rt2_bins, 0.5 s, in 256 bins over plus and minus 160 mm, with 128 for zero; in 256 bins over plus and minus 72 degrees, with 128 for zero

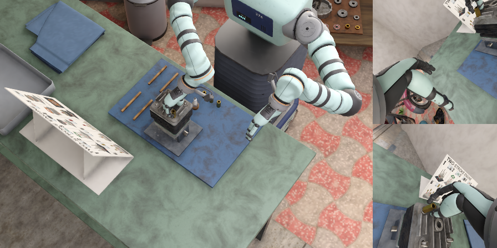R 639 36 242, 1 0 -100, 87 -50 1, 0, tips 3 32 104, 23 48 105, 5 38 58. L 539 307 286, 0 0 -100, -98 18 0, 81, tips 13 7 104, 17 -86 105, 3 -86 105. Base. Camera 1276 623 1719, -37 -31 -87, -62 79 -2

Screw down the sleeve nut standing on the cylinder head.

0 128 128 128 128 128 128 255 134 130 127 126 126 127 128 128 128 128 128 128 128 128 128 1 128 128 128 128 128 128 128 128 128 128 128 128
